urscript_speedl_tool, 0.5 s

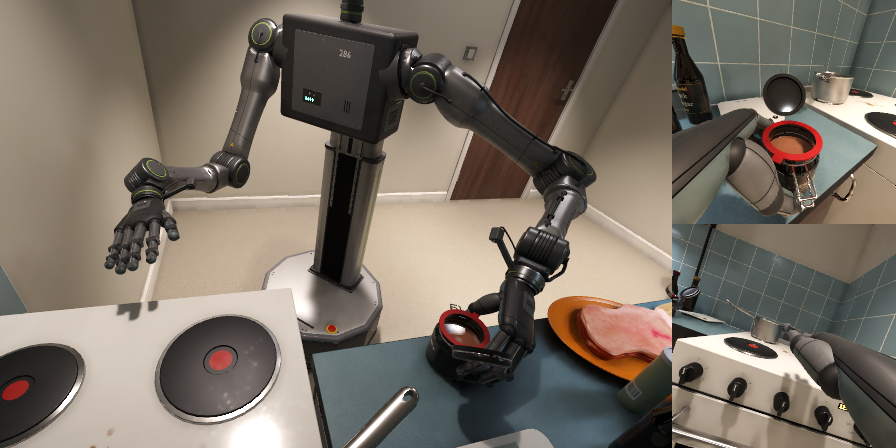R -291 508 526, 40 76 -51, 9 -59 -80, 34, tips 66 123 88, 31 168 119, 5 183 121, -21 169 121, -47 143 106. L 280 498 374, -64 76 -9, 3 15 99, 81, tips 18 -8 148, 25 -108 149, 5 -106 149, -15 -103 145, -32 -100 131. Camera 1431, 7 56 82, 99 -12 0

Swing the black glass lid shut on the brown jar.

speedl(in_tool([0.055, 0.079, 0.073, 0.15, -0.04, -0.51]), a=5) # right
rq_move(179) # right
set_thumb([0.000, 0.000, 0.000]) # right
set_index([0.000, 0.000, 0.000]) # right
set_middle([0.000, 0.000, 0.000]) # right
set_ring([0.000, 0.000, 0.000]) # right
set_little([0.000, 0.000, 0.000]) # right
speedl(in_tool([0.093, -0.040, 0.085, -0.43, 0.10, 0.50]), a=5) # left
rq_move(107) # left
set_thumb([0.000, 0.000, 0.000]) # left
set_index([0.000, 0.000, 0.000]) # left
set_middle([0.000, 0.000, 0.000]) # left
set_ring([0.000, 0.000, 0.000]) # left
set_little([0.000, 0.000, 0.000]) # left
